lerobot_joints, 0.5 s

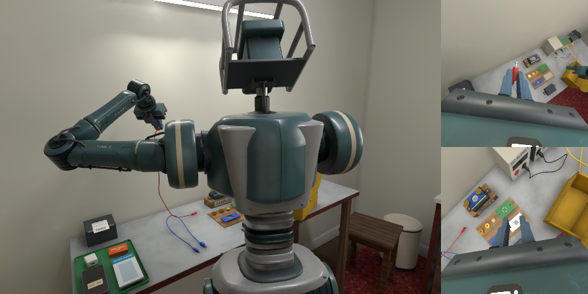R joints 74 31 -78 101 -131 88 73, 546 -114 237, 48 -6 -88, -10 -99 1, 22. L joints 89 77 -52 121 -93 82 29, 454 309 492, 68 -18 -71, -27 -96 -1, 10. Torso joints 494. Base. Camera -580 195 629, 96 -13 -23, -14 -99 -4
{"right_j1.pos": 73.7, "right_j2.pos": 30.9, "right_j3.pos": -78.4, "right_j4.pos": 100.8, "right_j5.pos": -131.0, "right_j6.pos": 87.7, "right_j7.pos": 72.9, "right_grip.pos": 20, "left_j1.pos": 88.6, "left_j2.pos": 77.5, "left_j3.pos": -51.9, "left_j4.pos": 121.3, "left_j5.pos": -93.1, "left_j6.pos": 82.1, "left_j7.pos": 28.9, "left_grip.pos": 10, "t1.pos": 494.1, "forward.pos": 0.0, "left.pos": 0.0, "turn_left.pos": 0.0}

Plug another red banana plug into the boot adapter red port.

{"right_j1.pos": 73.7, "right_j2.pos": 30.9, "right_j3.pos": -78.4, "right_j4.pos": 100.9, "right_j5.pos": -131.0, "right_j6.pos": 87.8, "right_j7.pos": 72.9, "right_grip.pos": 20, "left_j1.pos": 88.6, "left_j2.pos": 77.3, "left_j3.pos": -51.9, "left_j4.pos": 121.3, "left_j5.pos": -93.1, "left_j6.pos": 82.1, "left_j7.pos": 28.8, "left_grip.pos": 0, "t1.pos": 494.0, "forward.pos": 0.1, "left.pos": -0.2, "turn_left.pos": 0.0}
